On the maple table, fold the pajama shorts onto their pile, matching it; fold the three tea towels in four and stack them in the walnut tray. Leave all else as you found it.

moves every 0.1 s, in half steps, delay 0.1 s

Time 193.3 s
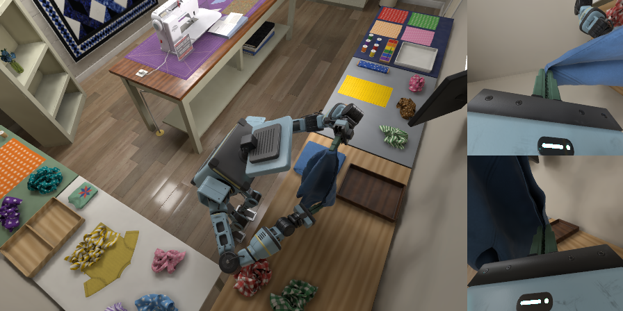C555 R587811384587504549549500413003e472822320 L584731409445514418536593491003e590785495

R498496498 L501500504500498500500
R493494497496502501500 L501502506
R487488494492502501500 L502506510502496500500
R482482491490502504500 L502508514504494499500
R478476487491502506500 L503510518504490499500
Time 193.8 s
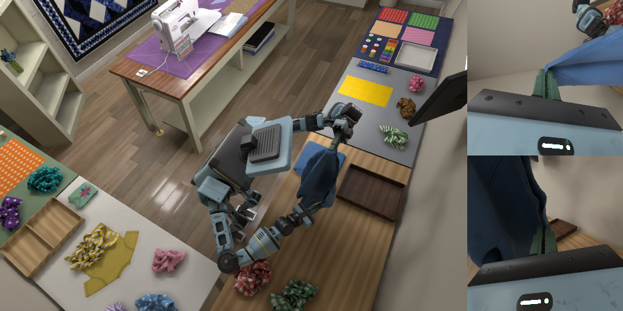C555 R585809382588506548548497412003e471821319 L585732411447515417536593494003e591785497

R473472486487502506500e473454496 L503512520504490499500
R471468484485504504500e469452497 L506514523504488499500
R471466482483504507500e469460497 L506514525504488499500
R469464483483502507500e472468500 L506514525506486499500
R469462483483502507500 L506514527506486499500e502504548
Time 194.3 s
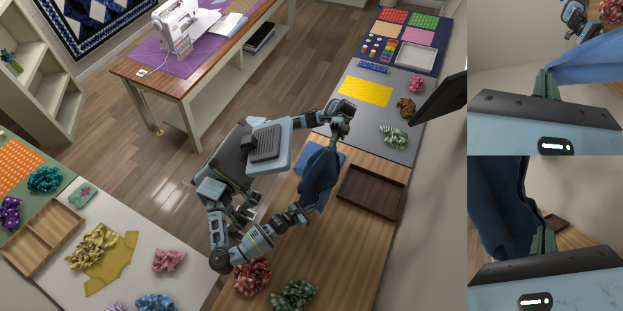C555 R577800378588518543546487412003e462808318 L586736417458520412537593503003e593788508

R469464485483502507500 L506516527504488499500
R471462484481502507500 L506516525504488501500
R475464486483502507500 L508518523506488501500
R478466489485502504500 L507516521506490499500
R481468493485502504500 L505516521506492499500
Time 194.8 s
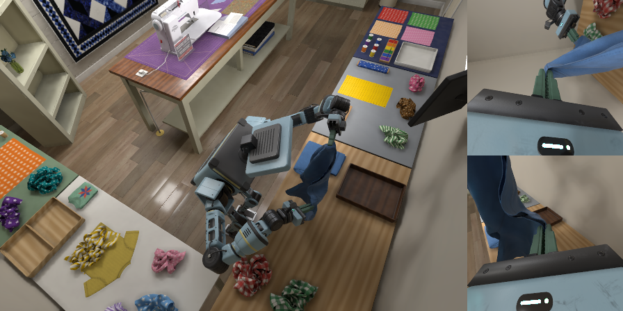C555 R569790374588530538545476414003e457802319 L588740424468524408537592511003e594790518

R481466493485500504500 L505518519506492501500
R483464495483500507500 L507520521506490501500
R483464495483500507500 L508522523508490499500
R483460495481498507500 L508522525510492498500
R481460495481498507500 L508522523510492498500
